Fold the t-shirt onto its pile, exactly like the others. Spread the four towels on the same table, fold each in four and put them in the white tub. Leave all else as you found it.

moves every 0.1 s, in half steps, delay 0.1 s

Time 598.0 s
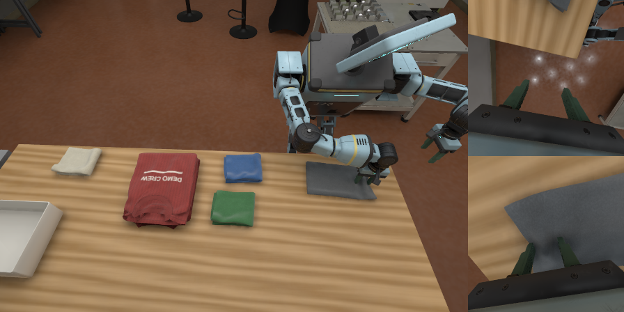C553 R644742390499600500401499512045e570685409 L702707403499600500506500600065e760674450

R492506501
R490506502501500502496
hold
hold
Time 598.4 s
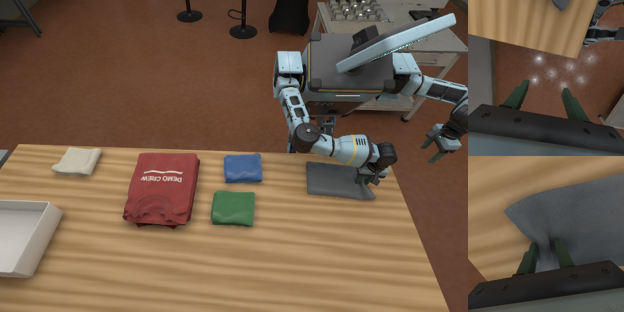C553 R643742391499600500401499512033e569685409 L702707403499600500506501600065e760674450

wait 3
R494506500500500500490
R489506500
R489506500
R494506500501500502497
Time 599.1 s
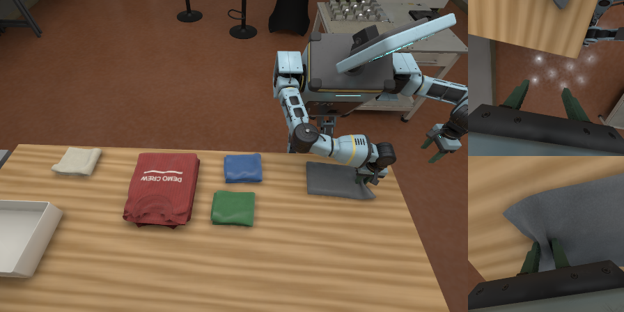C553 R642742391499600500401499512024e568685408 L702707403499600500506501600065e760674450

hold
hold
hold
hold
R494506500500500500490
